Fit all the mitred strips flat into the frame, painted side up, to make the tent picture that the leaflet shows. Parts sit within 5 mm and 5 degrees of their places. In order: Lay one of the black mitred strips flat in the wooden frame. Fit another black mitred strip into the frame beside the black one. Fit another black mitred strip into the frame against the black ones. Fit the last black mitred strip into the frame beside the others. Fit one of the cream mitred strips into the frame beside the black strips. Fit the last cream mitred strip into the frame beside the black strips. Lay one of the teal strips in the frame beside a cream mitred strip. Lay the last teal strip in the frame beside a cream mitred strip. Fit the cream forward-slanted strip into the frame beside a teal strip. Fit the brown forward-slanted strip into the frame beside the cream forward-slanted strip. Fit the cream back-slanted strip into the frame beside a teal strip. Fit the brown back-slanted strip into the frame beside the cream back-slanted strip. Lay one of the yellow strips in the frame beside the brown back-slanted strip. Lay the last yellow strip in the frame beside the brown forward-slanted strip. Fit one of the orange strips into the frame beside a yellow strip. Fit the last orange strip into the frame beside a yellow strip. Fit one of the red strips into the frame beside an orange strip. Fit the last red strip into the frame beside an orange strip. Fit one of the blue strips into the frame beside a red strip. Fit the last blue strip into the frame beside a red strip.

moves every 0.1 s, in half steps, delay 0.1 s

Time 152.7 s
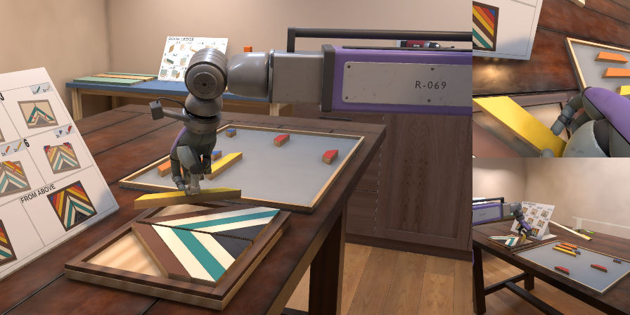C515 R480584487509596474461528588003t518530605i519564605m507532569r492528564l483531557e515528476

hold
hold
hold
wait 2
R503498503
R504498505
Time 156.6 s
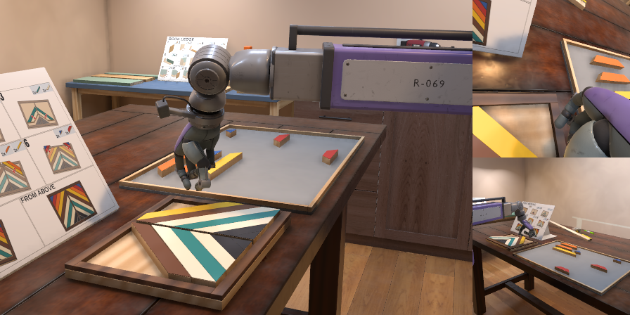C515 R483583495515596478455527585022t517519606i517577606m506535583r492530574l482531566e517527481

R517498622503468503500r500501503l501501504
R518498624503466503500m500500501
R517498622503468503500l500500502
R516498623501468504500l500500501
R517500622501468504500
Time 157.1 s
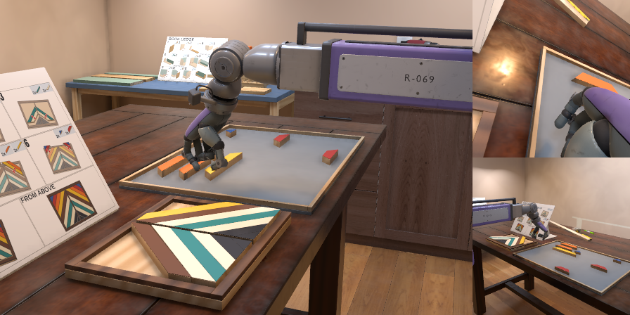C515 R487582525518597483433525570022t517519606i517577606m507536586r492532579l482532570e523527507

R518500624501466504500
R517502622501466504500
R517506620501468504500
R516514607501472504500
R513520589503476503500
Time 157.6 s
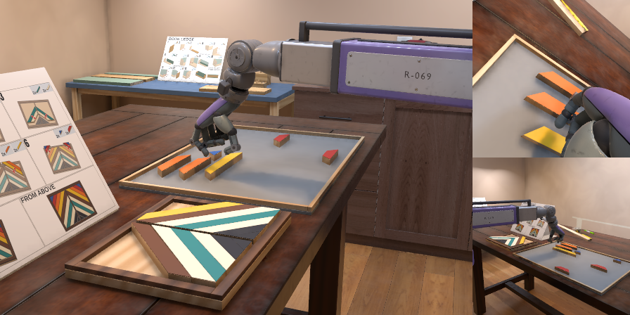C515 R491583552520597488416523550022t517519606i517577606m507536587r492532579l482532570e528528537

R510522565503482501500
R507518545501488502500
R506510526
R504502509500498500500
hold
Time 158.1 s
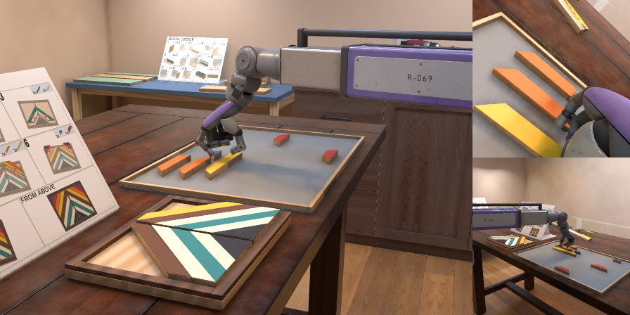C515 R494588571519598492409521535022t517519606i517577606m507536587r492532579l482532570e530532552

hold
hold
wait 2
R499500498
hold
R501498497
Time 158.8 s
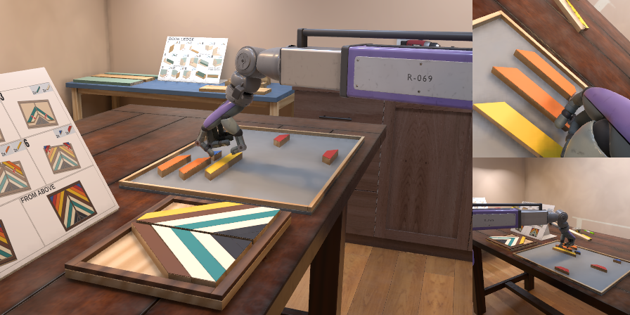C515 R494588571520598492409521535022t517519606i517577606m507536587r492532579l482532570e529532552

hold
R502498499
hold
R501504502t500503499i500496500
R503510501t500504499i500495500
R503516501t500504499i500495500
R502520499t501504499i501495500
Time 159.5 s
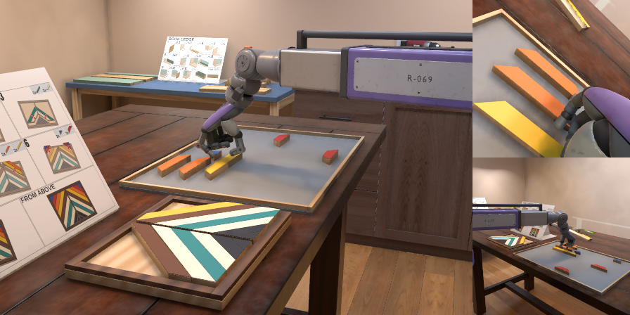C515 R494590571520598492409521535018t517522605i517573606m507536586r492532579l482532570e529533552

R500518500t501503499i501495499
R500514500t501503499i501495499
R500508500503500501500t500503500i500495500
Rt500503500i500495500
Rt500503500i500495500
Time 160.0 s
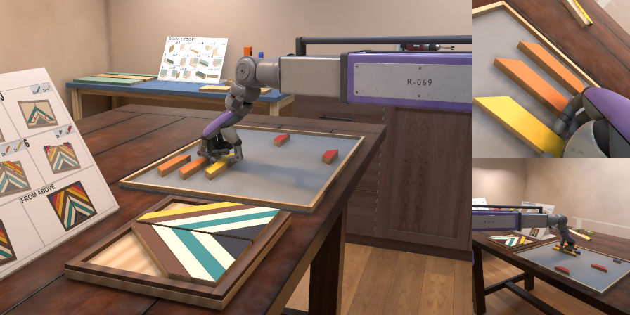C515 R493594571519598493409521535010t517526604i518566605m507536586r492532579l482532570e529537552

Rt500503500i501495499
Rt500499499i500499499
Rt500503499i501497498m500500499r500499498l500500499
R502494499t500506497i501494496m500498496r500499496l501499496
R502486499t501508497i502492496
